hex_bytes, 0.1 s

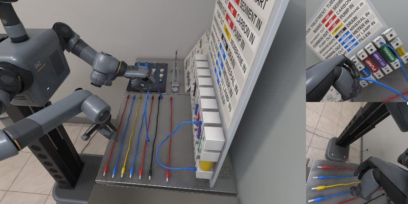R -193 639 497, 43 90 -2, -66 33 67, 30, tips 17 23 123, 26 70 125, 6 69 124, -15 70 121. L -28 502 644, 42 91 3, -91 42 -3, 0, tips 18 -37 108, 24 -50 109, 6 -45 64, -14 -43 57. Base. Camera 791, -2 67 74, 100 3 0

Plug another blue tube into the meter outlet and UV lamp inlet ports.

800800800800800800B0E8008008008008008008008008008008008008398EE7618988017D2FF8800800800800800800800800800800800800800800800
